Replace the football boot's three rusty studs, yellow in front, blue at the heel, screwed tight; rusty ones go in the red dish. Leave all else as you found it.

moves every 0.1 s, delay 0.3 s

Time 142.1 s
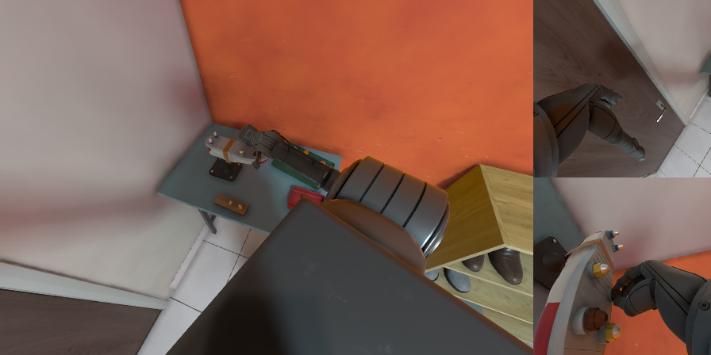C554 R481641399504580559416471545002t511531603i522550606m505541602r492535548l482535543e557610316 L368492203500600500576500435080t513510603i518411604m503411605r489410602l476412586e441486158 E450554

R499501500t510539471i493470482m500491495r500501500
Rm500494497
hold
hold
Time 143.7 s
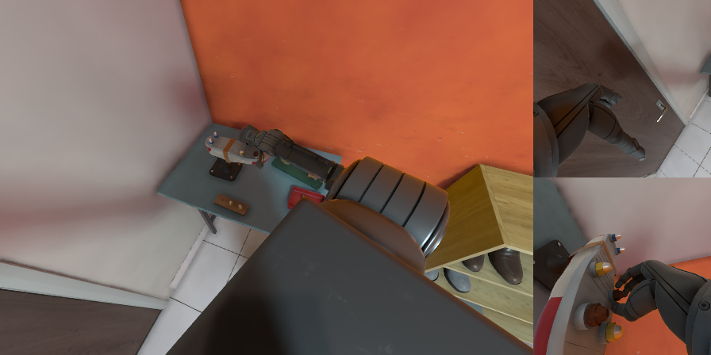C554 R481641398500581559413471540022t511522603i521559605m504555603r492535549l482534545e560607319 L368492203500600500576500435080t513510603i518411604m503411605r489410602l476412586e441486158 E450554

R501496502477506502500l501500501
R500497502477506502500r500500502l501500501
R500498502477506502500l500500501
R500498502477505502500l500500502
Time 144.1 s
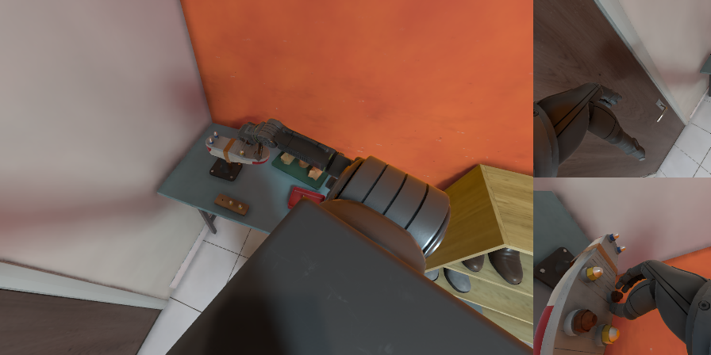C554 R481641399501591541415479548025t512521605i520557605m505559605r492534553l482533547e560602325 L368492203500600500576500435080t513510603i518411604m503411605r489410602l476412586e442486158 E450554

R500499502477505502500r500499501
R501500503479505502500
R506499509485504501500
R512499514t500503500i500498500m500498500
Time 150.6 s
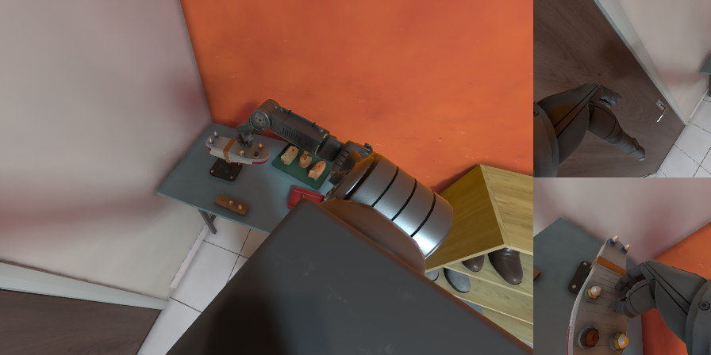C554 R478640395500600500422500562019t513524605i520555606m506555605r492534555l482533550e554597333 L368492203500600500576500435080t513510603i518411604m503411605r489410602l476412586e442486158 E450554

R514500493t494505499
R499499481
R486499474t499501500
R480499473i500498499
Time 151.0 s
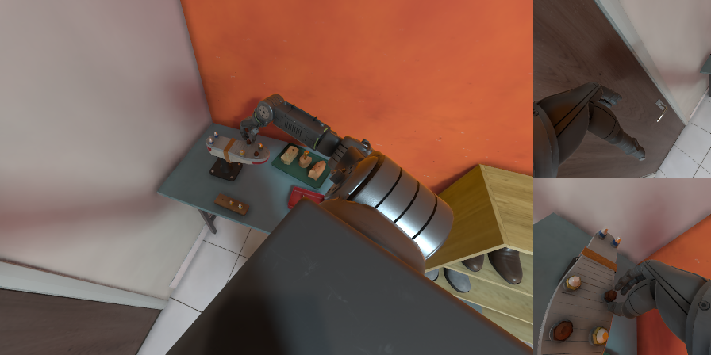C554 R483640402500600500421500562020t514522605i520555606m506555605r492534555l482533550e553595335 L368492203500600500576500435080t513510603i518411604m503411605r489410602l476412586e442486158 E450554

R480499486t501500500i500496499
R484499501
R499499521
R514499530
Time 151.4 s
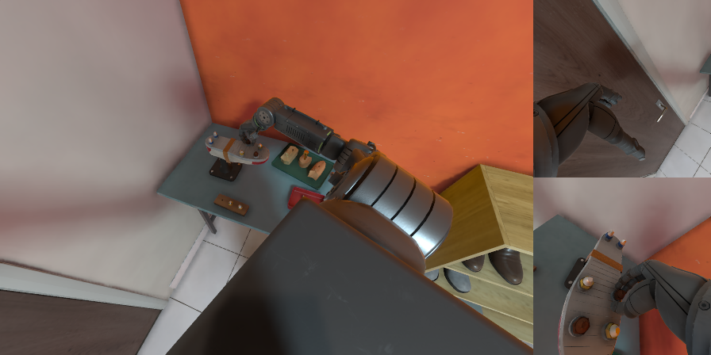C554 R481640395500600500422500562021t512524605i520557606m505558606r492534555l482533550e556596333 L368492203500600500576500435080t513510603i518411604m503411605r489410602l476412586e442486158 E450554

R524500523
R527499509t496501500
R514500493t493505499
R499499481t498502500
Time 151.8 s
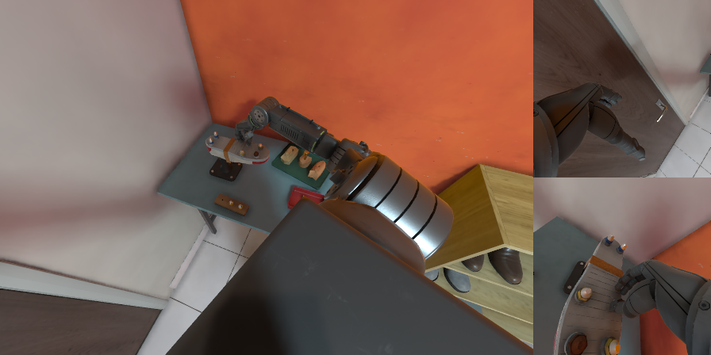C554 R478640399500600500421500562020t517522605i520555605m506555605r492534555l482533550e551596335 L368492203500600500576500435080t513510603i518411604m503411605r489410602l476412586e442486158 E450554

R486499474
R480499473t501500500i500498500
R480499485
R484499501
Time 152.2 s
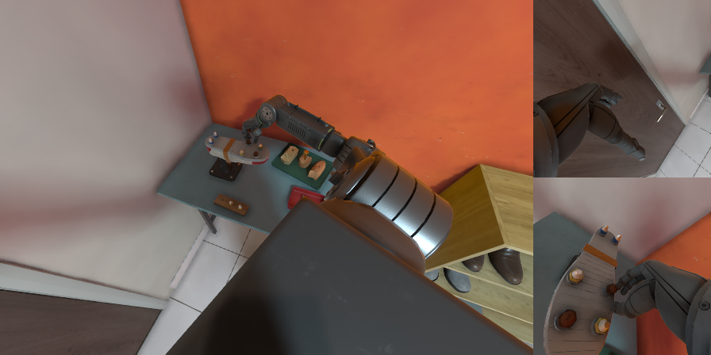C554 R484640399500600500422500562020t512523604i520557606m506555605r492534555l482533550e555595334 L368492203500600500576500435080t513510603i518411604m503411605r489410602l476412586e441486158 E450554

R499499520
R514499530
R524500523
R526499509
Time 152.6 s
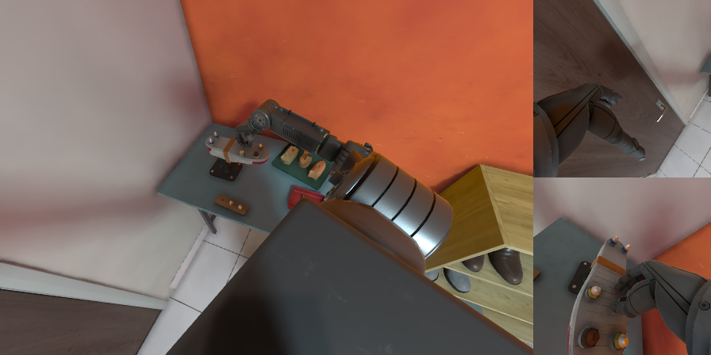C554 R478640395500600500422500562019t513524605i520555606m506555605r492534555l482533550e554597333 L368492203500600500576500435080t513510603i518411604m503411605r489410602l476412586e442486158 E450554

R514500493t495505499
R499499481t498502500
R486499474t500501500
R480499473
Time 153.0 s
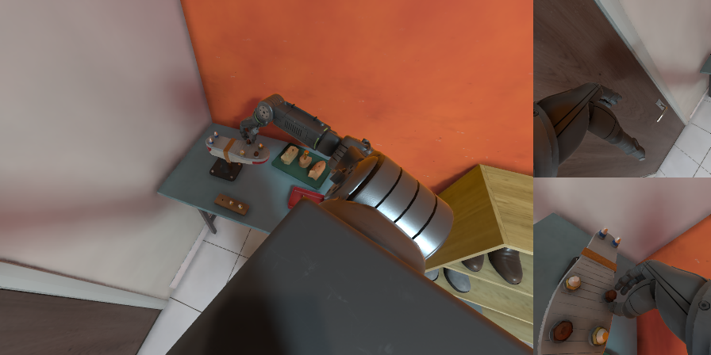C554 R483640402500600500421500562021t514522605i520555606m506555605r492534555l482533550e553595335 L368492203500600500576500435080t513510603i518411604m503411605r489410602l476412586e442486158 E450554

R480499485
R484499501
R499499520
R514499530
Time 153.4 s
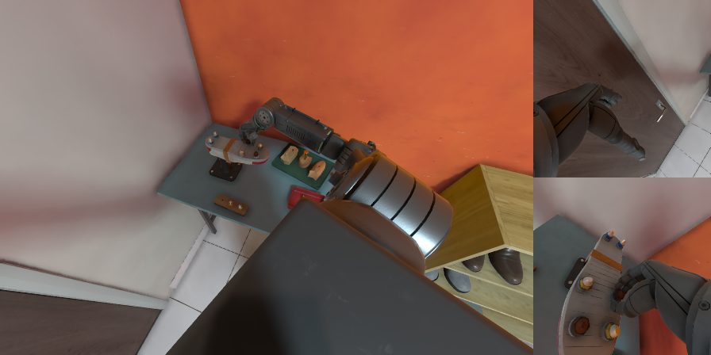C554 R481640396500600500422500562021t512524605i520556606m505558606r492534555l482533550e556596333 L368492203500600500576500435080t513510603i518411604m503411605r489410602l476412586e442486157 E450554

R524500523
R526499509
R514500493t494504499
R499499481
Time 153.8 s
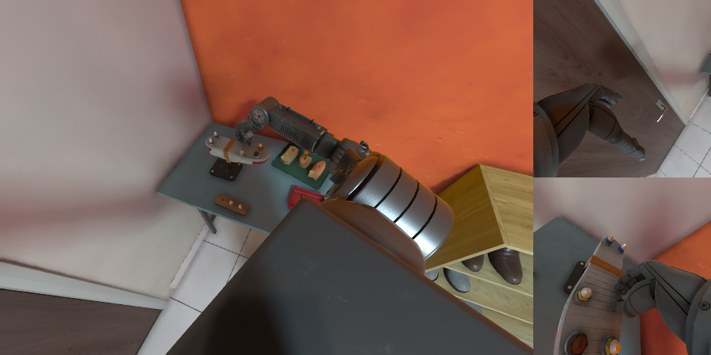C554 R479640399500600500421500562020t516523605i520555606m506555605r492534555l482533550e552596335 L368492203500600500576500435080t513510603i518411604m503411605r489410602l476412586e442486158 E450554

R486499474t499500500
R480499473
R480499485t501500500
R484499501
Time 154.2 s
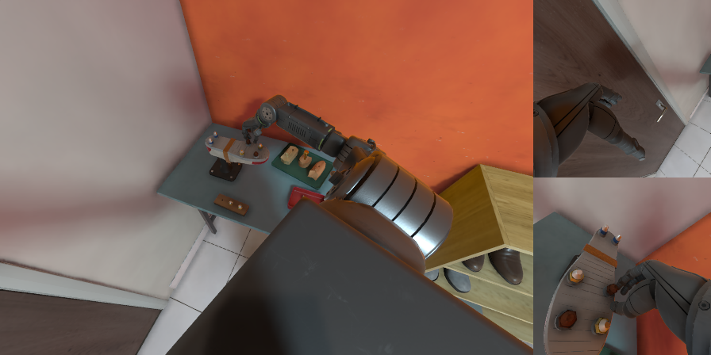C554 R483640399500600500422500562020t512523604i520557606m506555605r492534555l482533550e555594334 L368492203500600500576500435080t513510603i518411604m503411605r489410602l476412586e441486158 E450554

R499499521
R513500530
R518500524
R517499513t496501500
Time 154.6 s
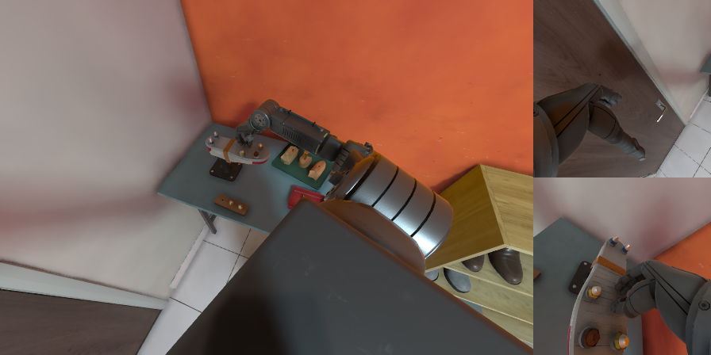C554 R478640395500600500422500562019t512523605i520555606m506555605r492534555l482533550e554596333 L368492203500600500576500435080t513510603i518411604m503411605r489410602l476412586e442486158 E450554

Rt493506499
R505500500t497504499
Rt500501500
Rt501500500
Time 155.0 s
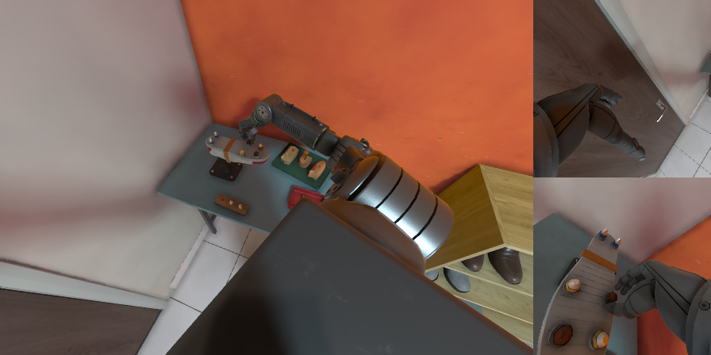C554 R481640402500600500421500562022t514520605i520555606m506555605r492534555l482533550e552595336 L368492203500600500576500435080t513510603i518411604m503411605r489410602l476412586e442486158 E450554

hold
hold
hold
R502499498t500497500i500502500m500502500
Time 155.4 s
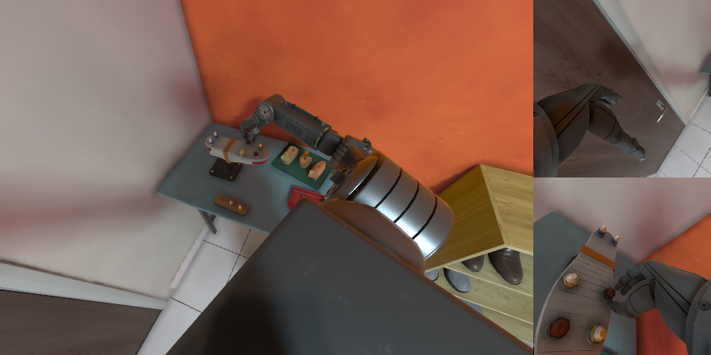C554 R482640402500600500421500562019t512524605i520555606m506555605r492534555l482533550e553595335 L368492203500600500576500435080t513510603i518411604m503411605r489410602l476412586e442486158 E450554

R503498496
R501498494t500498500
R498499492
R495499491
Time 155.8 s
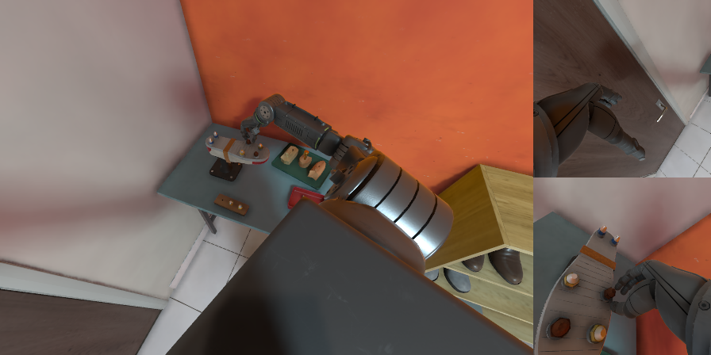C554 R482640402500600500421500562021t512522605i520556606m506556605r492534555l482533550e553595335 L368492203500600500576500435080t513510603i518411604m503411605r489410602l476412586e442486158 E450554

R494499490500501500500
R495499493500507500500
R497499495500514500500
R499499498500513500500
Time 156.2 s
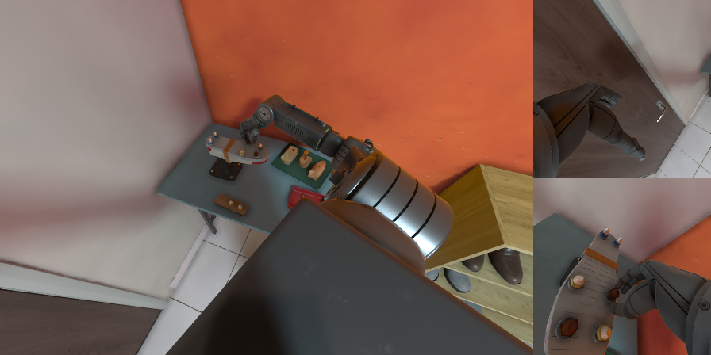C554 R482640400500600500422500562023t512521605i520557606m506557605r492534555l482533550e554595335 L368492203500600500576500435080t513510603i518411604m503411605r489410602l476412586e442486158 E450554

R499499499t500504500i500496500m500497500
R500500500t500506500i500494500m500495500
R500500500500499500500i500494500m500495500
Rt500505500i500493500m500494500
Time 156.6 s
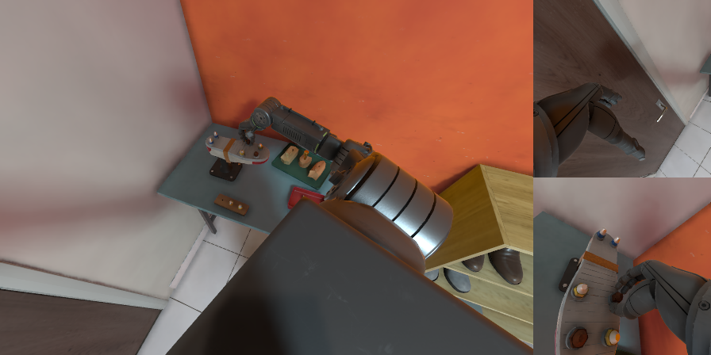C554 R481640398500600500429500571023t512521605i520557606m506557605r492534555l482533550e554596333 L368492203500600500576500435080t513510603i518411604m503411605r489410602l476412586e442486158 E450554

Rt500499500i500493500m500494500
Rt500499500i500493500m500494500
Rt501506499i499497499m500498499
Rt501514496i498496497m499497497r500500498l500500499
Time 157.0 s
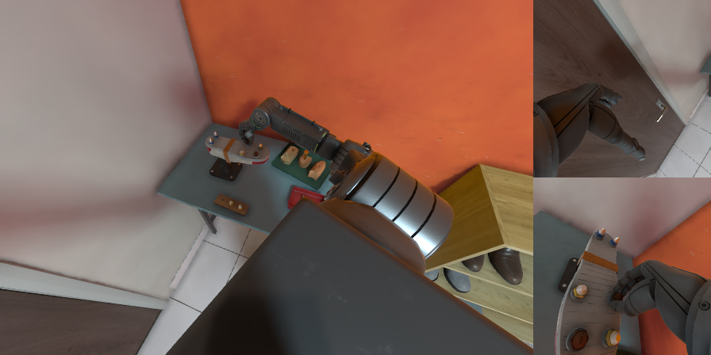C554 R480640399500600500429500571013t512525605i520550606m506551606r492534555l482533550e553596334 L368492203500600500576500435080t513510603i518411604m503411605r489410602l476412586e442486158 E450554

Rt502520493i498494496m499495496l501500498
Rt502520493i498492496m499493496r500500497
R500499500500498501500t502518494l501500498
R500499500500487500500i498491497r500500498l501500498
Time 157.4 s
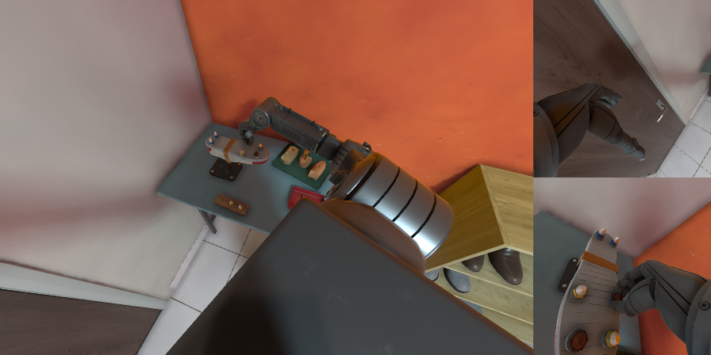C554 R480640398500600500429501571011t512526605i520548606m505550605r492534555l482533550e554596334 L368492203500600500576500435080t513510603i518411604m503411605r489410602l476412586e442486158 E450554

R500498500500474500500r500500498
R500498500500464500500r500500498l500500498
R500498500500459501500
R500498499500458501500t501517494r500500498l500500498
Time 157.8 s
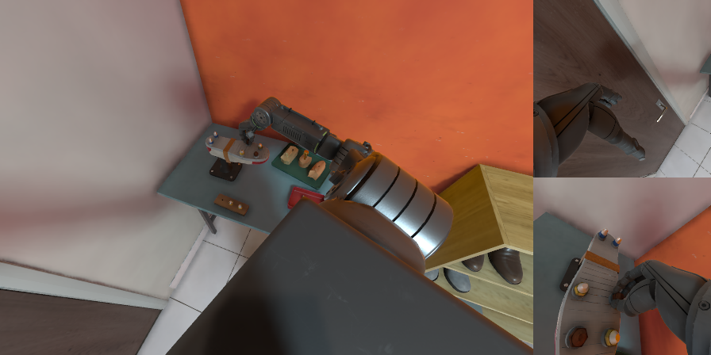C554 R480640398500600500425501566009t512527604i520548605m504549605r492534552l483533547e553596334 L368492203500600500576500435080t513510603i518411604m503411605r489410602l476412586e442486158 E450554

R500498499500458501500
R499497499500464501500
R499496499500472501500t499517494m500494498r500501498l500501499
R499494499
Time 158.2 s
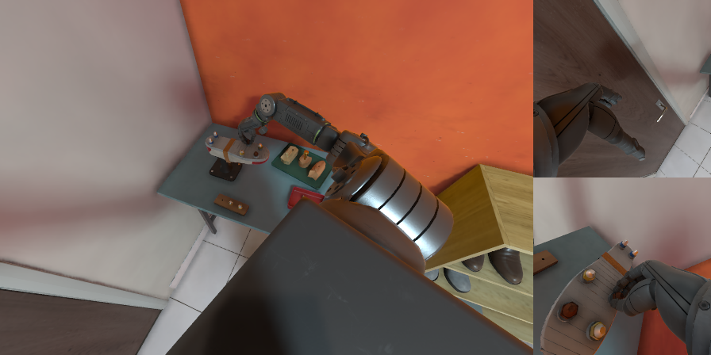C554 R480640398501600499404501527008t514527604i520548605m504549604r492534550l482533545e551593337 L368492203500600500576500435080t513510603i518411604m503411605r489410602l476412586e441486158 E450554

R500491499500492500500
R500487499
R501483499
R501479499r499501499l500501499e508488505
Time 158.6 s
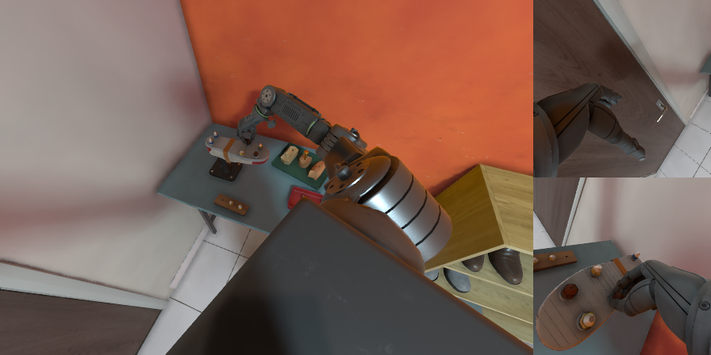C554 R480639398500600500400500498008t512528604i520548605m504549605r492535548l482534544e545591340 L368492203500600500576500435080t513510603i518411604m503411605r489410602l476412586e442486158 E450554

R501479499e508487506
R501484498
hold
R500496499
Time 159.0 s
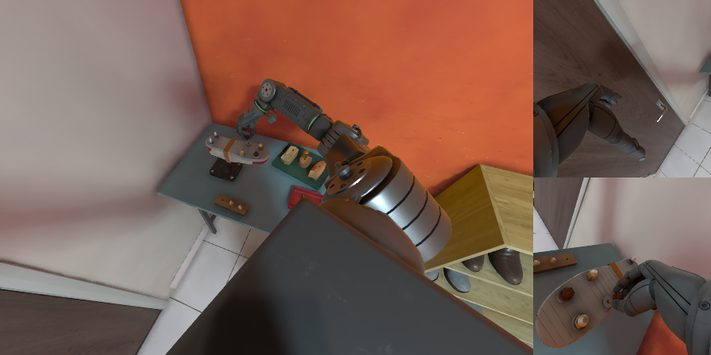C554 R480634398500600500400500497008t511528604i520548605m504550605r492535547l482534543e545589341 L369492203500600500576500435080t513510603i518411604m503411605r489410602l476412586e442486158 E450554

Rt502516494i498491496m501492496r500501500
hold
hold
R506493496502499501500t503515495i498492497
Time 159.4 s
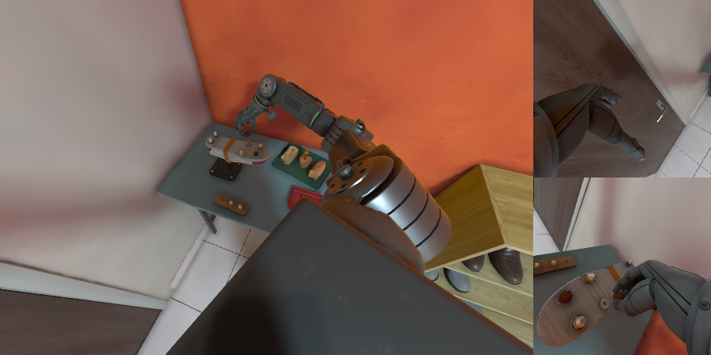C554 R480631398501600499400501497008t511528604i520548605m504550605r491536547l482535543e547586343 L368492203500600500576500435080t513510603i518411604m503411605r489410602l476412586e442486158 E450554

R513486491505499501500t503514495m499493497
R526479484508498502500
R537478476510497502500t502514496
R541486473512496502500t502513496
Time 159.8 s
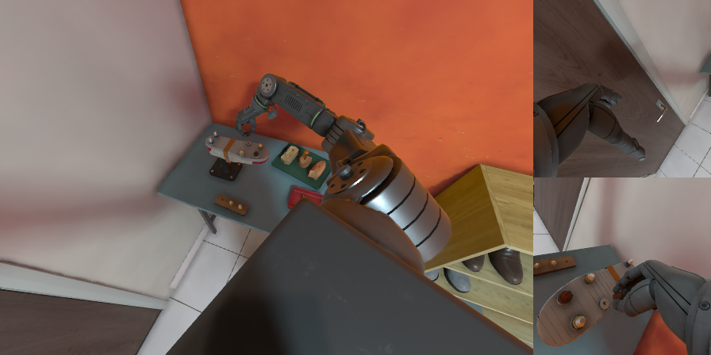C554 R481630398500600500400500496008t512528604i521548605m506550605r491536547l482535543e548586342 L368492203500600500576500435080t513510603i518411604m503411605r489410602l476412586e442486158 E450554

R540499472514495502500
R539517471515495502500e551486469
R541531470516494503500
R545541469516494503500
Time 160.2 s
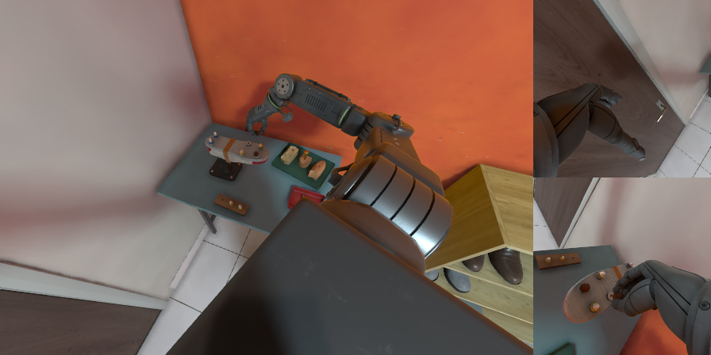C554 R492624392498599513400499494008t512528604i521548605m505550605r491536547l482535543e565580338 L369492203500600500576500435080t513510603i518411604m503411605r489410602l476412586e442486158 E450554

R550546469517495502500
R552548468517496502500
R552549468518496502500
R551549468517495502500
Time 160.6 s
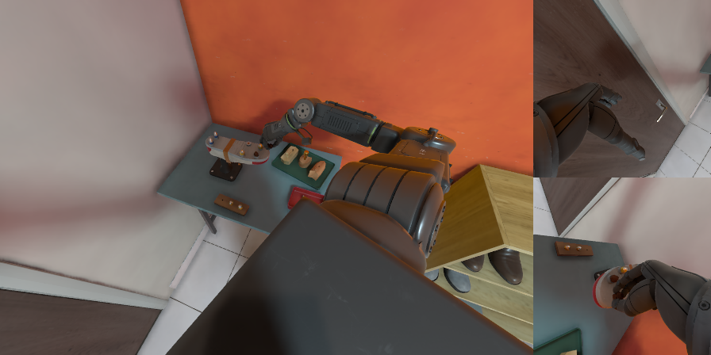C554 R507636382492594532401497486008t512528604i521548605m505550605r491536547l482535543e583583321 L368492203500600500576500435080t513510603i518411604m503411605r489410602l476412586e442486158 E450554

R550549468517495502500
R550550468517495502500
R549550468518495502500
R547548469517495502500
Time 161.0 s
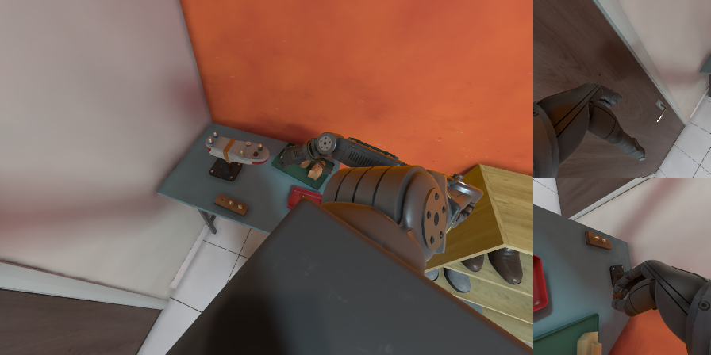C554 R521650374488587547402497481008t512528604i521548605m505550605r491536547l482535543e588590305 L368492203500600500576500435080t513510603i518411604m503411605r489410602l476412586e441486158 E450554

R543545471516496502500
R535536477513497501500
R525527483510497501500
R514516490
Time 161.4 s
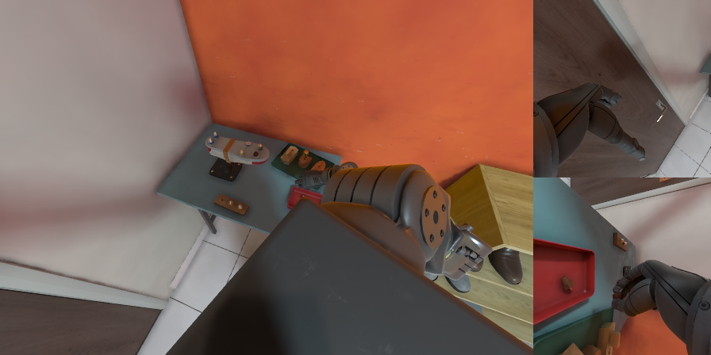C554 R536666364482576562403498475008t512528604i521548605m505550605r491536547l482535543e587600283 L368492203500600500576500435080t513510603i518411604m503411605r489410602l476412586e441486158 E450554

hold
R502502499
hold
hold
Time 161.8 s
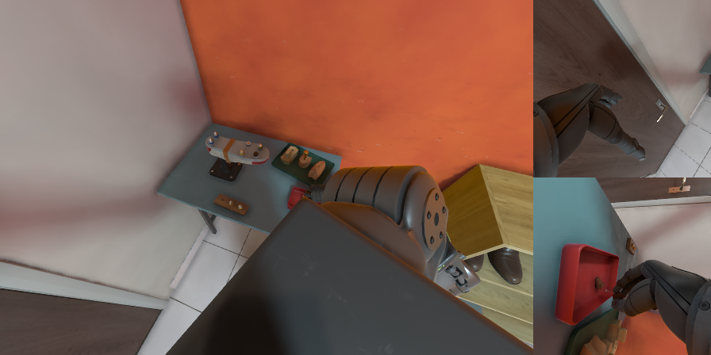C554 R544674359479569569404499472008t512528604i521548605m505550605r491536547l482535543e581606274 L368492203500600500576500435080t513510603i518411604m503411605r489410602l476412586e441486158 E450554

hold
hold
R500500501
hold
R499501502
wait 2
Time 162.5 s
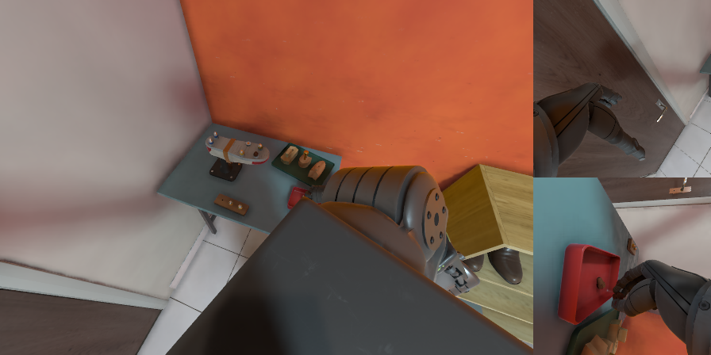C554 R545674359479569569404500472008t512528604i521548605m505550605r491536547l482535543e581607274 L368492203500600500576500435080t513510603i518411604m503411605r489410602l476412586e441486158 E450554

hold
R500502495
R499505490
R499510487
R499515488
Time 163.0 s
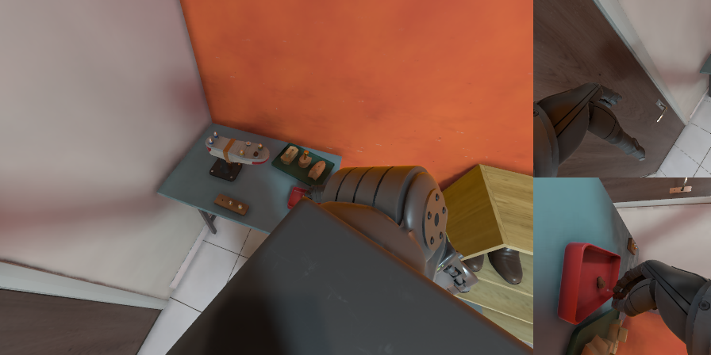C554 R544675360479569569404500472008t512528604i521548605m505550605r491536547l482535543e581607274 L368492203500600500576500435080t513510603i518411604m503411605r489410602l476412586e441486158 E450554

R499518492
R499520496e493507504
R500519499
R501517500
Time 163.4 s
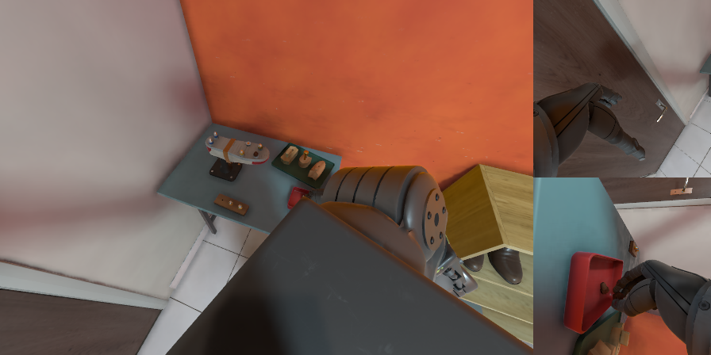C554 R544677356479569569404500472008t512528604i521548605m505550605r491536547l482535543e580608272 L368492203500600500576500435080t513510603i518411604m503411605r489410602l476412586e441486158 E450554

hold
R500505500
hold
hold
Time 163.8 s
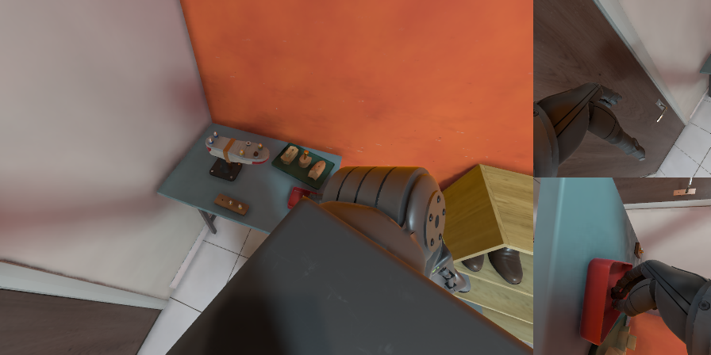C554 R544683355479569569404499472008t512528604i521548605m505550605r491536547l482535543e577610273 L368492203500600500576500435080t513510603i518411604m503411605r489410602l476412586e441486158 E450554

R500500500t503513496i497491497m500493496
hold
Rt501507498i499496498m500496498
Rt499500500i501500500m500501501
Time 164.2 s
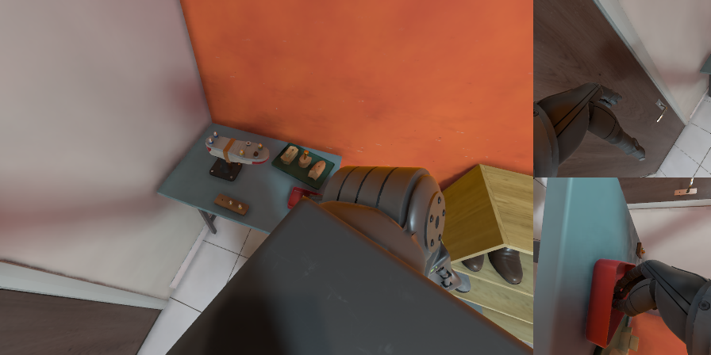C554 R544684356479569569404500472008t512528604i521548605m505550605r491536547l482535543e576610274 L368492203500600500576500435080t513510603i518411604m503411605r489410602l476412586e441486158 E450554

Rt499500500i501501500m500502501
Rt499499500i500502500m500502501
Rt500498500i500502500m500502500
Rt500497500i500503500m500503500
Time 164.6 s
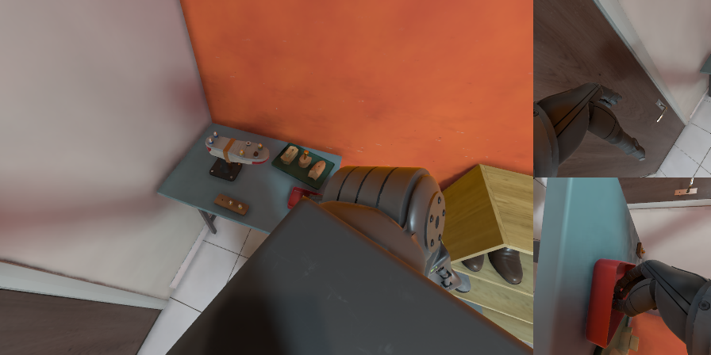C554 R544685355479569569404500472011t513526605i521549606m505550605r491536547l482535543e576610274 L368492203500600500576500435080t513510603i518411604m503411605r489410602l476412586e441486158 E450554

Rt500494499i500508499m500507499r500498502l500500502
Rt500496500i499506500m500505500r500499503l500499503
Rt500498500r500498506l500498505
hold
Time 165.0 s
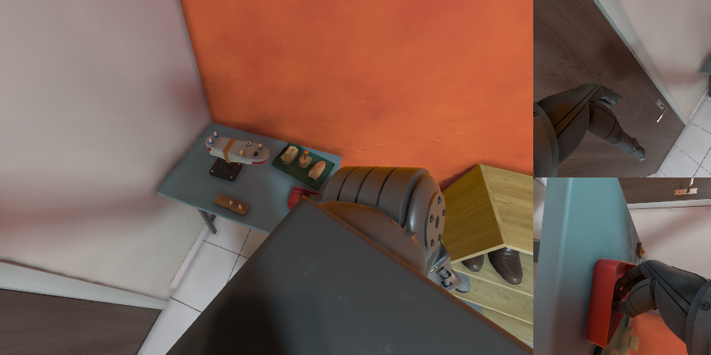C554 R544685356479569569404500472016t512524605i521552606m505553606r491536547l482535543e576610274 L368492203500600500576500435080t513510603i518411604m503411605r489410602l476412586e441486158 E450554

R500496500t500499500i499502500m500502500r500500503l500500503
R500489500r500500502l501500501
R499478500r500500502l501500501
R497468499
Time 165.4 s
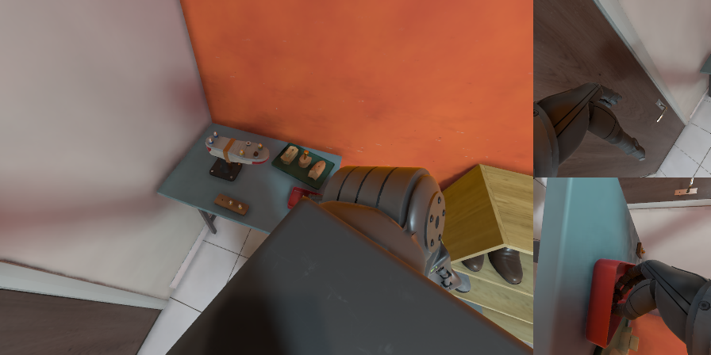C554 R544685356479569569404500472024t512521605i520557606m505557606r492534553l482533548e576610274 L368492203500600500576500435080t513510603i518411604m503411605r489410602l476412586e441486158 E450554

R490467499498500499500l500500501
R481474499495500498500r500500501l500500501
R468484499490500497500
R454491498486500496500
